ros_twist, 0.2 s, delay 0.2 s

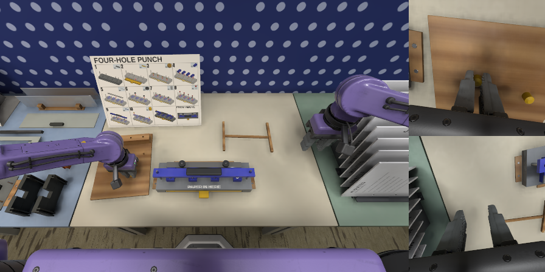R 409 -325 217, 0 0 -100, 0 100 0, 37. L 397 280 22, 0 0 -100, 0 100 0, 14. Base. Head 0 57. Camera 120 0 717, 54 0 -84, 0 -100 0

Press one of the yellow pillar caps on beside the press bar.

right_twist: {linear: {x: 0.000, y: 0.000, z: 0.000}, angular: {x: 0.00, y: 0.00, z: 0.00}}
right_gripper: {position: 0.037}
left_twist: {linear: {x: 0.000, y: -0.005, z: 0.049}, angular: {x: 0.00, y: 0.00, z: 0.00}}
left_gripper: {position: 0.000}
cmd_vel: {linear: {x: 0.000, y: 0.000}, angular: {z: 0.00}}
head: {pan: 0.00, tilt: 0.00}
